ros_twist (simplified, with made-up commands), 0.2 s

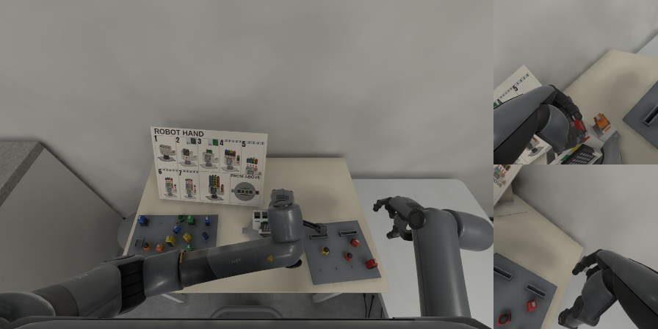R 390 -421 172, -1 1 -100, 100 -1 -1, 46, tips 17 4 124, 27 89 125, 6 44 74, -13 40 66. L 423 -116 159, 1 -2 -100, -99 11 -2, 16, tips 16 -32 123, 25 -64 124, 6 -64 124, -14 -43 56. Base. Head 0 53. Camera 124 0 801, 61 0 -79, 0 -100 0

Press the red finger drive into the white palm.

right_twist: {linear: {x: 0.000, y: 0.000, z: 0.000}, angular: {x: 0.00, y: 0.00, z: 0.00}}
right_gripper: {position: 0.046}
right_thumb: {thumb_x: 0.000, thumb_y: 0.000, thumb_z: 0.000}
right_index: {index_x: 0.000, index_y: 0.000, index_z: 0.000}
right_middle: {middle_x: 0.000, middle_y: 0.000, middle_z: 0.000}
right_ring: {ring_x: 0.000, ring_y: 0.000, ring_z: 0.000}
left_twist: {linear: {x: 0.001, y: -0.002, z: -0.025}, angular: {x: 0.00, y: 0.00, z: 0.00}}
left_gripper: {position: 0.001}
left_thumb: {thumb_x: 0.000, thumb_y: 0.000, thumb_z: 0.000}
left_index: {index_x: 0.000, index_y: 0.000, index_z: 0.000}
left_middle: {middle_x: 0.000, middle_y: 0.000, middle_z: 0.000}
left_ring: {ring_x: 0.000, ring_y: 0.000, ring_z: 0.000}
cmd_vel: {linear: {x: 0.000, y: 0.000}, angular: {z: 0.00}}
head: {pan: 0.00, tilt: 0.00}
